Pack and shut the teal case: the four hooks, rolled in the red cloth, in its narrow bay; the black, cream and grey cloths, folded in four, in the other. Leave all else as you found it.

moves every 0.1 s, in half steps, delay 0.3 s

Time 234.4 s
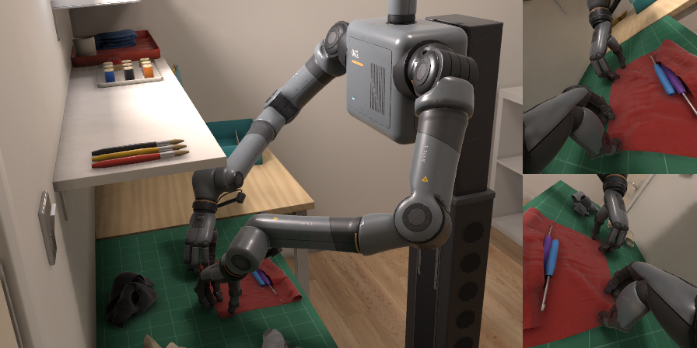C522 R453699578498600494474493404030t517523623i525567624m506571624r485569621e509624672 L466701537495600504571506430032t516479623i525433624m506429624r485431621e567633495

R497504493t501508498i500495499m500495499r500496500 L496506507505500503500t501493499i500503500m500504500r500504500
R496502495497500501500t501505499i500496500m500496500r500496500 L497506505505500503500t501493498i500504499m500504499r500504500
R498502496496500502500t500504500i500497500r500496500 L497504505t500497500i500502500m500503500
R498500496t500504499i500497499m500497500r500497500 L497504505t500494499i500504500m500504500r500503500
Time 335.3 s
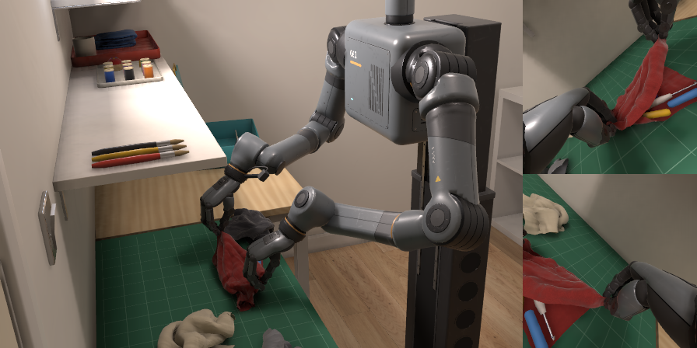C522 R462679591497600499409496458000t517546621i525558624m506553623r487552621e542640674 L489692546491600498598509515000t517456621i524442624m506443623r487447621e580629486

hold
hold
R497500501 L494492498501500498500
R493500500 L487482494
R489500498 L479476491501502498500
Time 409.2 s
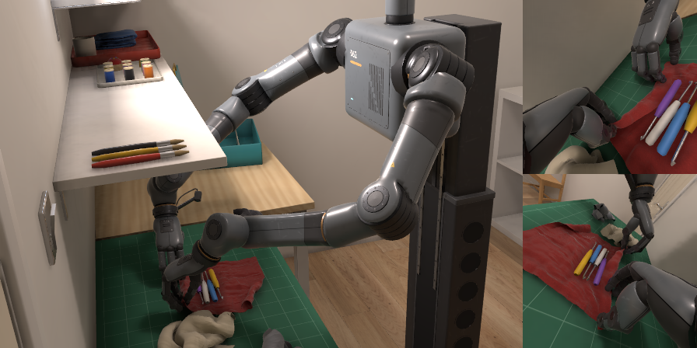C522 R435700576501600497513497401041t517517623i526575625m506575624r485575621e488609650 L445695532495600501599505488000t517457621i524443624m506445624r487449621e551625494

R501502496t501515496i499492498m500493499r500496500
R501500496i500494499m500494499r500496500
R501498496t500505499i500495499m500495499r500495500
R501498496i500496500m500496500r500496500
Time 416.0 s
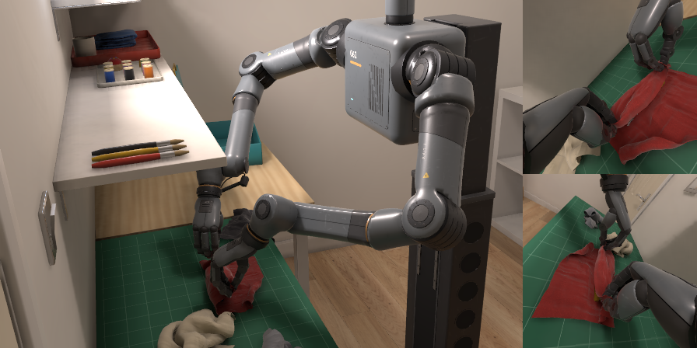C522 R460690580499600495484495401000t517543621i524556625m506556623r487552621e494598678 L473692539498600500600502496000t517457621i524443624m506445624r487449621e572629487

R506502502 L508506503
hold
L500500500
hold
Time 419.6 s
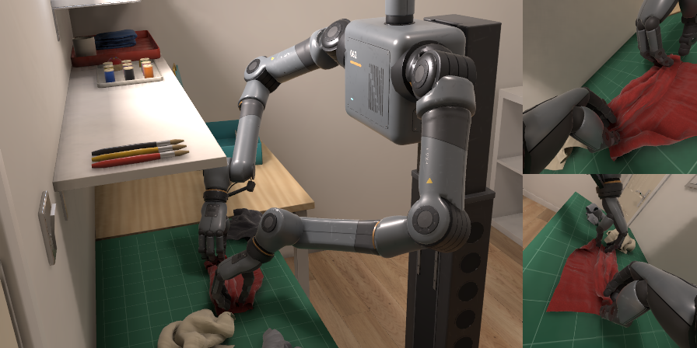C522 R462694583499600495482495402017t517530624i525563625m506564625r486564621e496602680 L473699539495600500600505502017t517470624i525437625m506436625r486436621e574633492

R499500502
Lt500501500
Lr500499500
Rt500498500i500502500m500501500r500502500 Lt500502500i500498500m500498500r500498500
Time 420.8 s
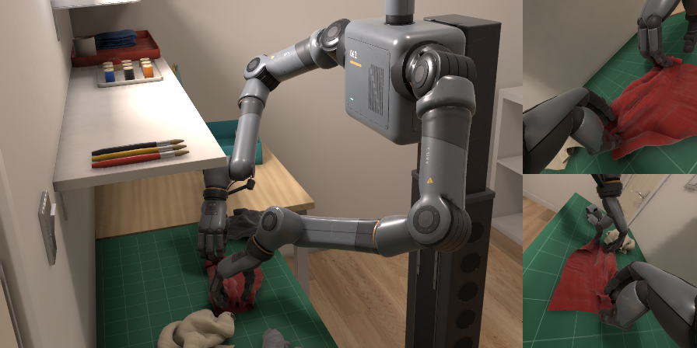C522 R462693584499600495482495402028t516524624i526569625m506569625r485570621e496601681 L473698538495600500600505502028t517476624i526431625m506431625r485431621e574632491

R511480505t500498500i500502500m500502500r500502500 L507476497t500502500i500498500m500498500r500498500
R518482505500502500500t500498500i500502500m500502500r500502500 L511480498
R528486504 L516482498t500502500i500498500m500498500r500498500
R535486505500500500500t500498500i500502500m500502500r500502500 L518482498
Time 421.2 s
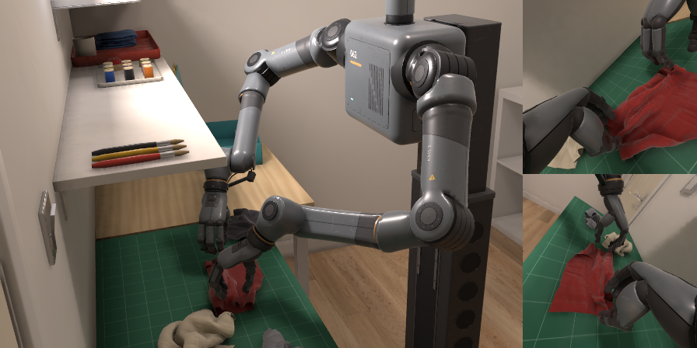C522 R463687585499600495482495402034t516522624i526572625m506572625r485572621e497597683 L474691538495600500600505502034t517478624i526428625m506428625r485428621e575630488

R538486504m500501500 L520484499i500498500r500499500
R538490504t501498500i500502500m500502500r500502500 L520486499t500502500m500499500r500499500
R534492503i500501500m500501500 L518488498r500499500
R528494502 L516492498
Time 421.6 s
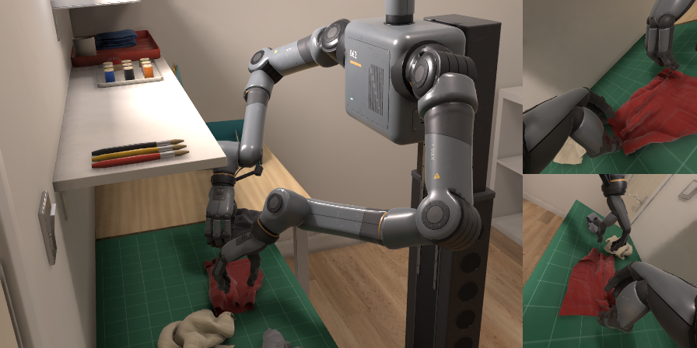C522 R469684586499600495481495402038t516520624i526574625m506575625r485574621e500597687 L477687537495600500600505502037t517480624i526427625m506426625r485426621e577628485

R516498501t500499500
hold
hold
hold
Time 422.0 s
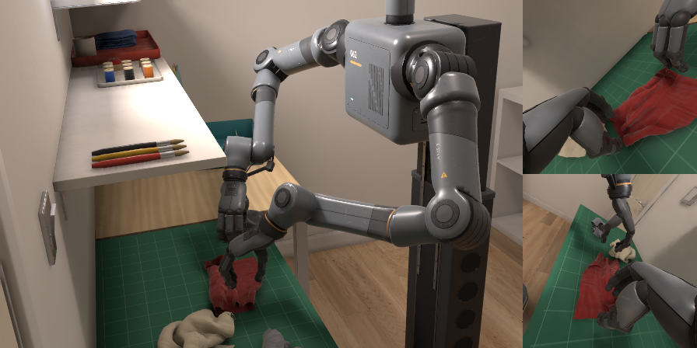C522 R476682586499600495481495402041t517518624i526576625m506576625r485576621e504598691 L481684537495600500600505502040t516481624i526425625m506425625r485425621e580627484

R504506498500494500500 L502504501501502503500t500499500i500501500m500501500r500501500
R509512494500490500500 L503510502502504508500r500502500
R511518491503486499500 L506516502501504513500t501495499i500503499m500502499
R511522488503482499500 L508518503500506514500t500497500i500503500m500502500r500502500
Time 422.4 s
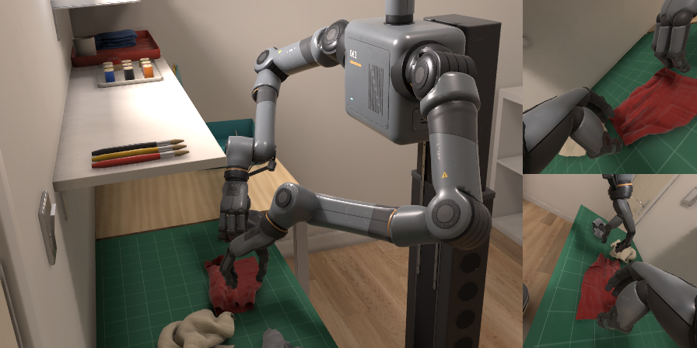C522 R477682587499600495481495402042t517518624i526576625m506576625r485576621e504598691 L481684537495600500600505502040t516482624i526425625m506425625r485425621e580627484

R512526489503480499500 L505520503500506514500t500497500i500503500m500502500r500502500
R512528489503480499500e473494472 L505522503501506513500t500493499i500504499m500503499r500502500
R512526489501482498500e475494473 L505522503501506513500t500499500i500501500m500501500r500502500
R511524491501484498500e479498474 L505522503501506513500t500495499i500503499m500502499r500502500
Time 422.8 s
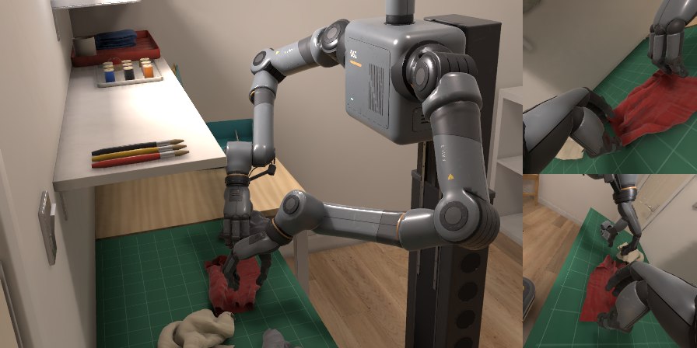C522 R479686585500600496492496400042t517518624i526576625m506576625r485576621e501598687 L482687537487599500599513498035t517478623i526428624m506427625r485427621e585628485

R509522494500488500500e486502481 L505520503501506510500t500501501i500500501m500501501
R506520494500492500500e491506484 L502518504500504507500t500498500i500501500m500501500r500501500
R504518498e497508491 L501518503t501492498i500504499m500503499
R500516500e498508492 L500518500t500501500i500499500m500501500
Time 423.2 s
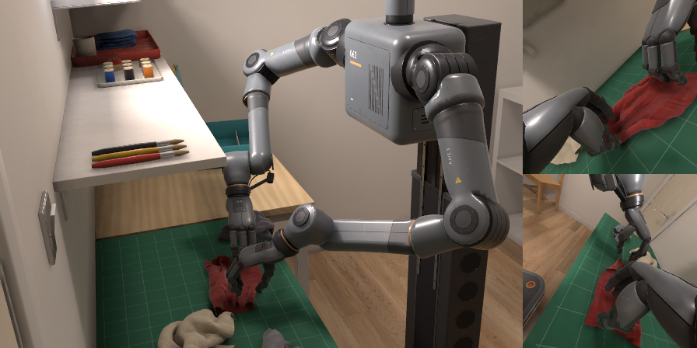C522 R481692582500600498506498400042t517518624i526576625m506576625r485576621e495597681 L483692538477597501597523493029t517475623i526431624m506429624r485430621e590631488

R500516500 L497516501i500499501
R500514500 L496516499i500498501
R502514501 L494514501
R502512501 L494514501
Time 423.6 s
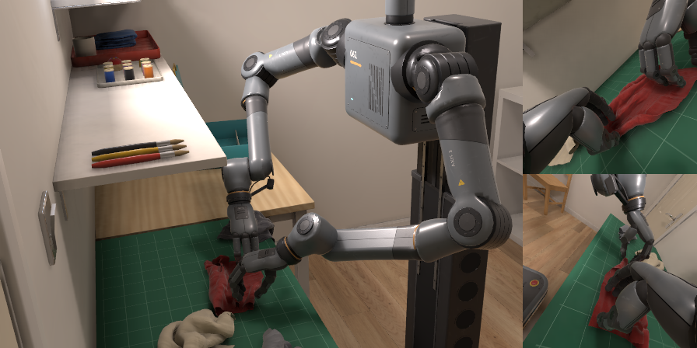C522 R482696582500600498509498400042t517518624i526576625m506576625r485576621e494599679 L483696539474597502596526491021t517470622i525433624m506432624r485430621e592633490

R500508500 L496510499
R500506500 L498508499
L498504499
Ri500501500m500501500 Le495498497
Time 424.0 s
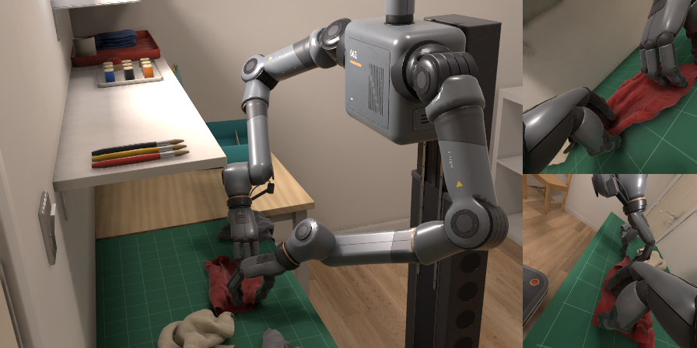C522 R482699582501600498509498400042t517518624i526576625m506576625r485576621e494600678 L482700539474597502596526492028t517475623i525431625m506431625r485430621e591634492

hold
hold
Rt500502500i500499500m500499500r500498500 Li500501500r500502500
Rt500505500i500497500r501494500 Lt500496499i500503499m500501499r501507500
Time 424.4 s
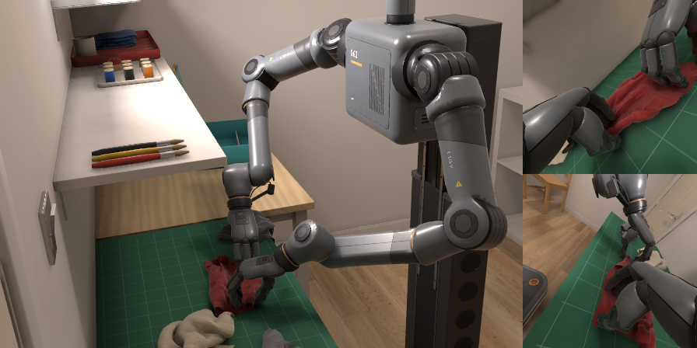C522 R482699582500600498509498400042t517517624i526576625m506576624r485576621e495601678 L481700539474597502596526492028t517475623i525431625m506431625r485430621e591634492

Rt501511498i500494499m500497499 Lt501492499i500505499m500503499
Rt501516497i499492498m500496499 Lt501488498i500506499m500503499
Rt501516497i499491499m500495500r500498500 L500502500t501488497i500506498m500503499
R500502500t501512498i499493499m500495500r500497500 Lt501488496i499507498m500504499r500502500
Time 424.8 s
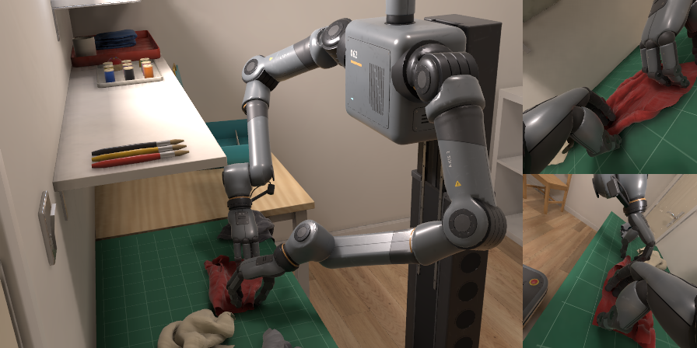C522 R482699582500600498509498400040t517518624i526575625m506575624r485573621e495601678 L481700539475597502596526492026t517474623i525433624m506432624r486435621e590634492

R500502500t500508498i500494499m500495499r500496500 Lt501491497i500506498m500504499
R500502500t500505499i500495499m500494499r500495500 L502498501t500493498i500505499m500504499
Rm500495500r500496500 Lt500495499m500503500r500502500
R499500497r500497500 L503500499i500504499m500503500r500502500
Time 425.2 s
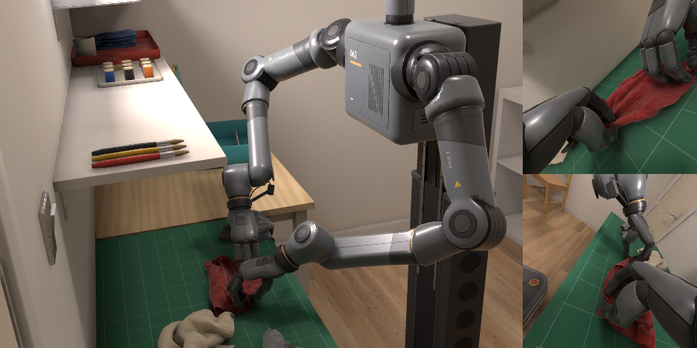C522 R482700581500600498509497400015t518536621i525565623m506571624r485569621e494601678 L481701539474597502596526492005t518460620i525441622m506436623r486438621e591634492

R499500497t500503500i500497500m500496500r500497500 Lt501495499i500505499m500503500r500503500
Rt500505499i500496500m500496500r500497500 Lt501495499
R499500497t500506498i500495499m500496499r500497500 Lt501494498i499506499m500502500r500503500
Rt501507498i500494499m500496499r500497500 Lt501493498i499507498m500502500
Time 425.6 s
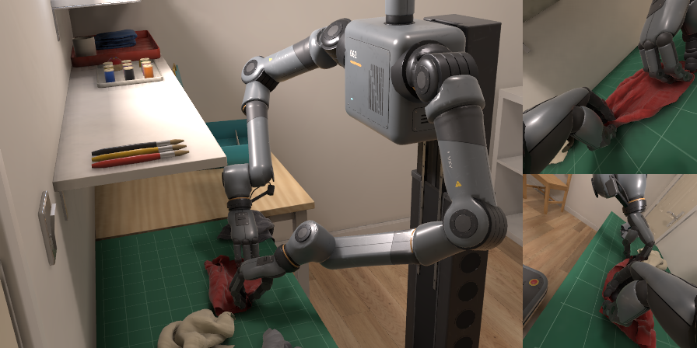C522 R482700581500600498509498400007t518539620i525561622m506566623r486564621e494601677 L482701539474597502596526492000t518457619i525442622m506440623r486440621e591634492

Rt501507498i499493498m500496499r500497500 L500500500501500498500i499508498m500502500r500502500
R501500498497500501500 L500500500501500496500t501492498m500502500r500502500
R502500497t501506498i500494499m500497500r500498500 L500500500499500494500t501492497i499509497m500502500r500502500
Rr500498500 Lt501491497i499510497m500503500r500502500
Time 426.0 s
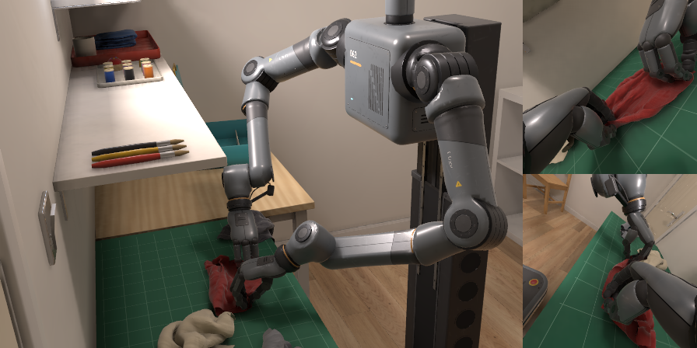C522 R482700581500600498509498400000t518543619i525558623m506561623r486560621e494601677 L482701539475597502596526492000t518456620i524442623m506443623r487443621e591634492

Rt501507498m500497500r500498500 L499500502499500497500
R501500498498500499500t501508498i499493498r500498500 L500502500501500496500t501490496r500501500
Rt501509497m500497499r500498500 Li499511496m500503499r500502500
Rt501509497m500496499r500498500
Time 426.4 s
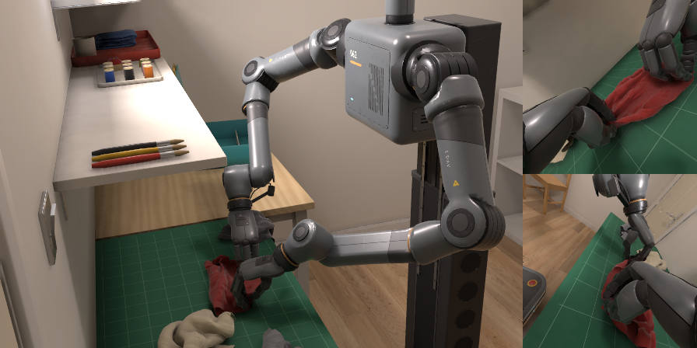C522 R482700580500600497509497400000t517543620i524557623m506559623r486558621e495602677 L482701539477597502597523492000t517457621i524442624m506444623r487446621e590633491

Rt502510496i499492497r500498500 L500500500t502489496
hold
hold
hold
hold
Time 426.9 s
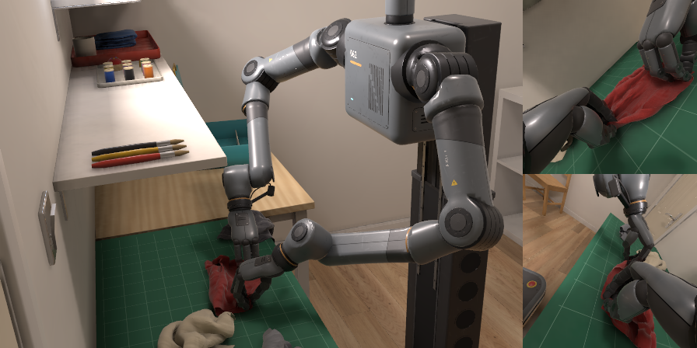C522 R482700580501600496509496401000t517543621i524557624m506558624r487554621e494601677 L482701539479598502597521492000t517457621i524443624m506445623r487448621e589633490

hold
R497494501500502500500m500496498 L500494500499498497500
R496488502500504500500 L500488500
R493482503502506501500 L499482502501496496500
R492478504502508501500m500496499 L499480502499494494500
R492476504500510500500 L502478501499494494500
R493476503500510500500 L502478501499494494500m500503499
